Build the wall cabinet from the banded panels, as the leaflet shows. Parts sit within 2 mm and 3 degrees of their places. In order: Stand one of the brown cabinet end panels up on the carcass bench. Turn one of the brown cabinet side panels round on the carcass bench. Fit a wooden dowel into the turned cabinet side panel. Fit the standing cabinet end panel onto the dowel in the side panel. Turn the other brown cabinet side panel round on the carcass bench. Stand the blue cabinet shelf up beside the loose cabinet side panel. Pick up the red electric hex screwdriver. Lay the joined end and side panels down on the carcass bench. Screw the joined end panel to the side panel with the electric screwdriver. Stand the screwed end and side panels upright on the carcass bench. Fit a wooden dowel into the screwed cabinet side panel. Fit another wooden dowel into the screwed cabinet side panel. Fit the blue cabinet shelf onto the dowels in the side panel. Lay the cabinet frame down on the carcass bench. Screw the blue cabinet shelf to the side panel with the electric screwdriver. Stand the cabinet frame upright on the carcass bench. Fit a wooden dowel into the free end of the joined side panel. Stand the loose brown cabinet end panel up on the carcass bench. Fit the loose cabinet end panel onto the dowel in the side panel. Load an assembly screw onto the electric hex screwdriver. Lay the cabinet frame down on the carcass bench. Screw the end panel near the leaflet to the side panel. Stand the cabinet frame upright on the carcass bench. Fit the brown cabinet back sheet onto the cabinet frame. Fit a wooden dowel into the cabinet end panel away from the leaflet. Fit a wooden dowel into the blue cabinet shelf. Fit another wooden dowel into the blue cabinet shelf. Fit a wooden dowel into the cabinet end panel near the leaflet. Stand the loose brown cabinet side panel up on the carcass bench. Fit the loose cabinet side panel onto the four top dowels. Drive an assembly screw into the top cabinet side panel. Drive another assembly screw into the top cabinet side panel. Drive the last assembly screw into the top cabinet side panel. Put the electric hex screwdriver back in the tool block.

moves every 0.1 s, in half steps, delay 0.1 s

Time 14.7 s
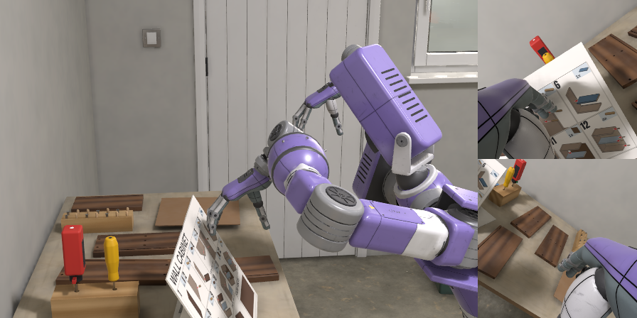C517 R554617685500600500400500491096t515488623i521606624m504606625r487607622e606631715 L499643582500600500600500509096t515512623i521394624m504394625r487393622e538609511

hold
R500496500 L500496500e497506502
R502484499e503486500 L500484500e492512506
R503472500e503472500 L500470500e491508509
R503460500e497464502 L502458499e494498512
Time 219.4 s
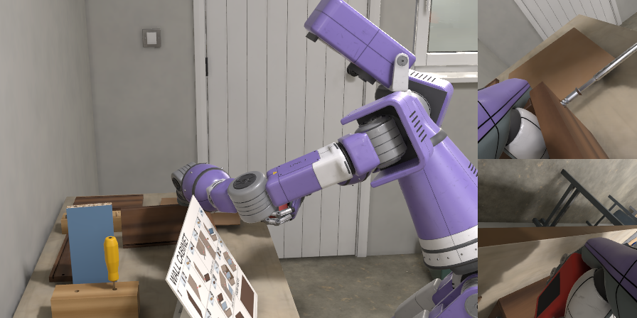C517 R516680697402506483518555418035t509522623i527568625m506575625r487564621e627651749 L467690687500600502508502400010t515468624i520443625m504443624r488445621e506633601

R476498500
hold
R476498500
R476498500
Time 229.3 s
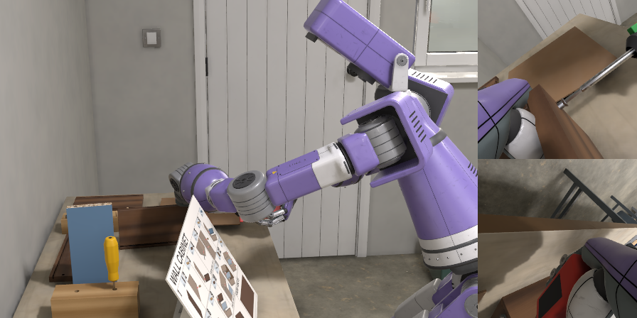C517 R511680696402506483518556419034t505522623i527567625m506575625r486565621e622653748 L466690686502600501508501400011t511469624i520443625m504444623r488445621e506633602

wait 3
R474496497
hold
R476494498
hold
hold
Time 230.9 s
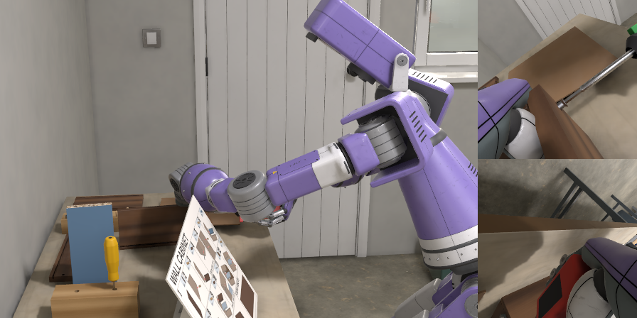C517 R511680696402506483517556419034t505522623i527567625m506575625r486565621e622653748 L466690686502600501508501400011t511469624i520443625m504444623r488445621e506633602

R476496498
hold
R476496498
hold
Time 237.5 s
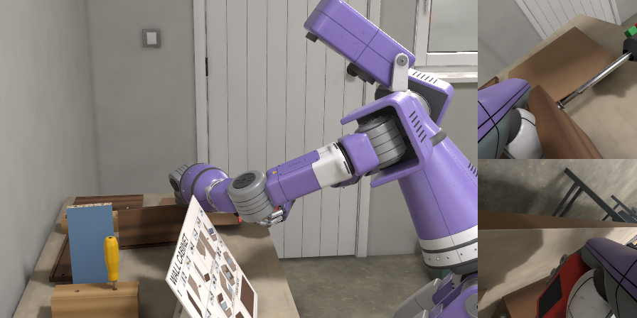C517 R510680696402506483518556419034t505522623i527567625m506575625r487565621e621654747 L466690686502600501508501400011t511469624i520443625m504444623r488445621e506633602

hold
hold
hold
hold
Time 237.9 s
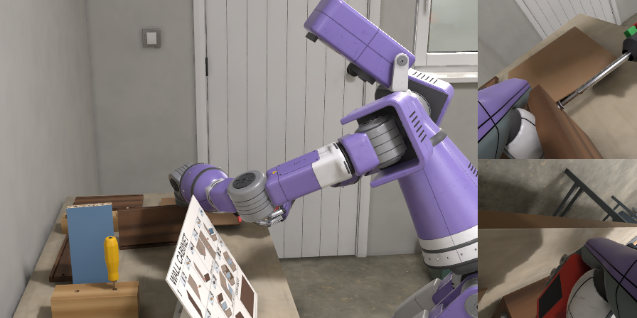C517 R510680696402507483518556419034t504522623i527567625m506575625r487565621e621653748 L466690686502600501508501400011t511469624i520443625m504444623r488445621e506633602

R476496496
hold
hold
hold
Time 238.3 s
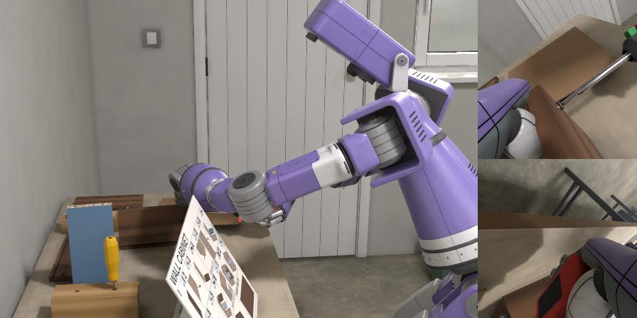C517 R510681696402506483517556419034t505522623i527567625m506575625r487565621e621654747 L466690686502600501508501400011t511469624i520443625m504444623r488446621e506633602

hold
hold
R476496498
hold
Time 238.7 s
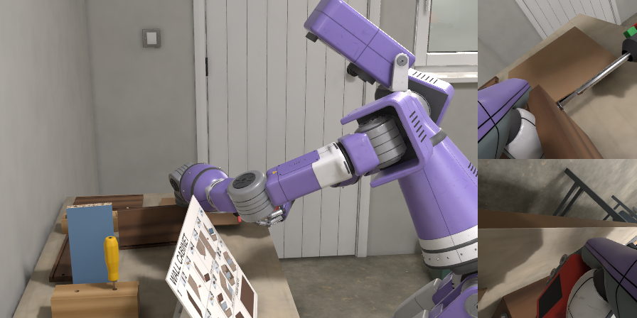C517 R510680696402507483518556419034t504522623i527567625m506575626r487565621e620653748 L466690686502600501508501400011t510469624i520443625m504444623r488446621e506633602

hold
hold
hold
R476496498
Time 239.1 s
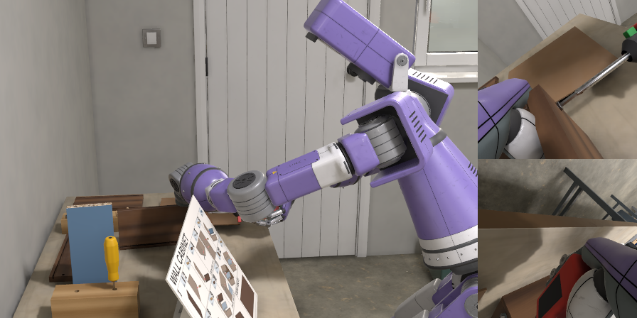C517 R510680696402506483518556419034t505522623i527567625m506575625r487565621e620654747 L466690686502600501508501400011t511469624i520443625m504444623r488446621e506633602

hold
R476496498
hold
hold
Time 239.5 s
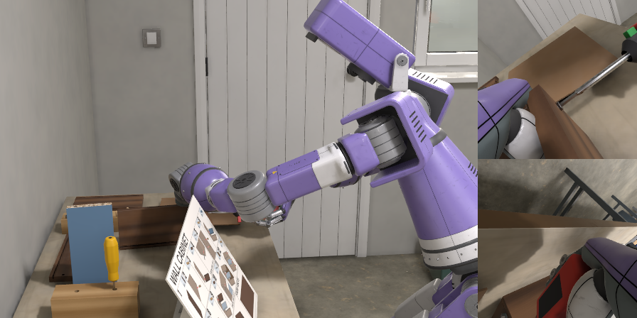C517 R510680696402506483517556419034t504522623i527567625m506575625r487565621e620654747 L466690686502600501508501400011t510469624i520443625m504444623r488446621e506633602

hold
hold
hold
hold
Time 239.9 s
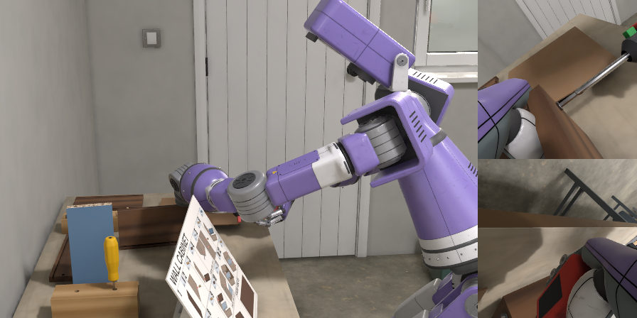C517 R509680696402507483518556419034t504522623i527567625m506575625r487565621e620654748 L466690686502600501508501400011t510469624i520443625m504444623r488446621e506633602

R476496496
hold
R476496498
hold
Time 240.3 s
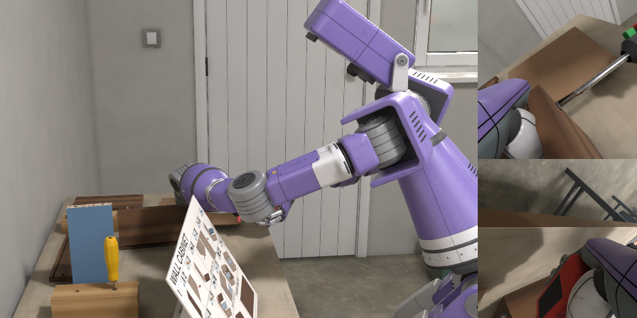C517 R509680696402506483518556419034t504522622i527567625m507575626r487566621e620654747 L466690686502600501508501400011t510469624i520443625m504444623r488446621e506633602

R476496496
hold
R476496496
hold
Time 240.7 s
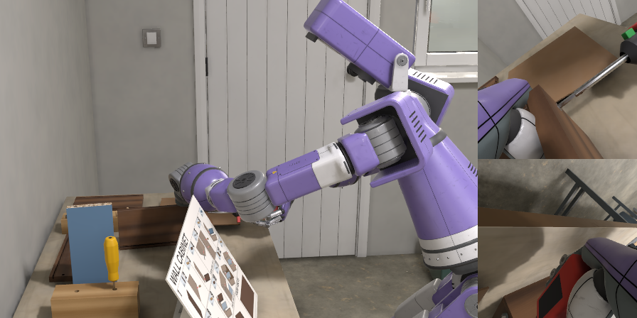C517 R509681696402506483518557420034t504522622i527566625m507575626r487566621e620654747 L466690686502600501508501400011t510470624i520443625m504444623r488446621e506633602

hold
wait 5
R476496498
R474496497
hold
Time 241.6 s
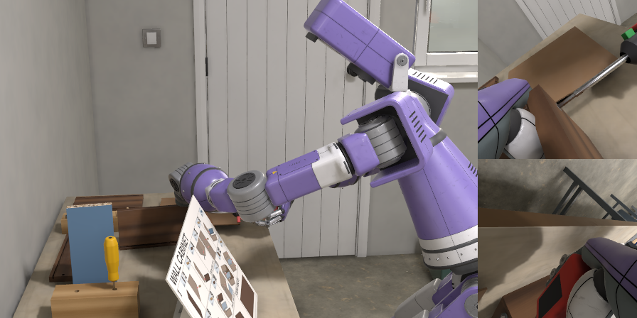C517 R509680695402506483518555419034t505522623i527567625m506575626r487565621e620654747 L466690686502600501508501400011t510470624i520443625m504444623r488446621e506633602

R476496500
hold
hold
R474496497
hold
R476496498
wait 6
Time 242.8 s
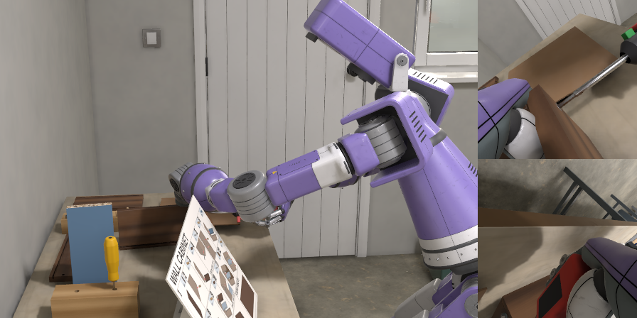C517 R509680695402506483518555419034t505522623i527567625m506575626r487565621e620654747 L466690686502600501508501400011t510470624i520443625m504444623r488446621e506633602

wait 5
R474496497
hold
R476496500
hold
hold
hold
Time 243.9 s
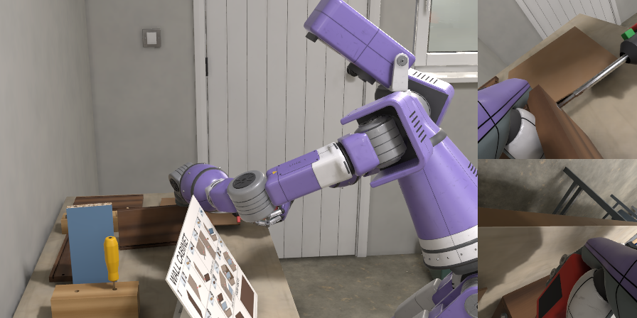C517 R509680696402506483518555419034t505522623i527567625m506575626r487565621e620654747 L466690686502600501508501400011t510470624i520443625m504444623r488446621e506633602

R474496497
hold
R476496498
hold
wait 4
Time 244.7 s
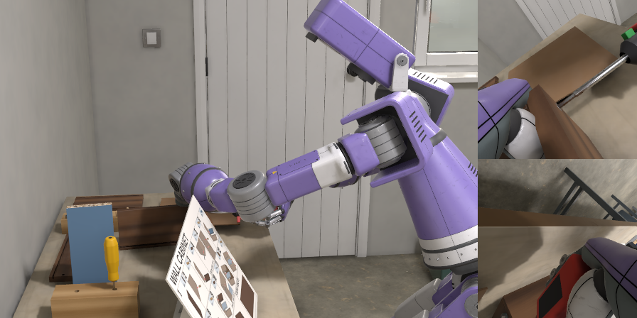C517 R509680696402507483518556419034t504522622i527567625m506575626r487565621e620654747 L466690686502600501508501400011t510470624i520443625m504444623r488446621e506633602

hold
hold
hold
hold
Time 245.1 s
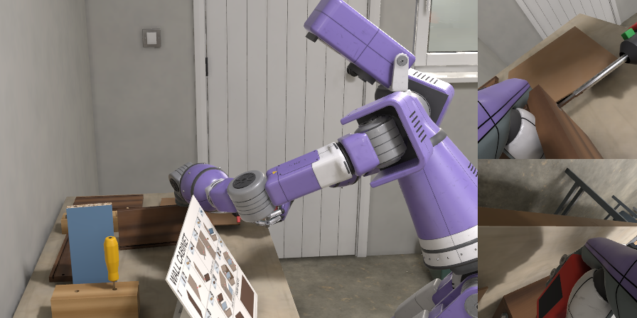C517 R509680696402507483518556419034t504522622i527567625m507575626r487566621e620654747 L466690686502600501508501400011t510470624i520443625m504444623r488446621e506633602

hold
hold
R476496496
hold
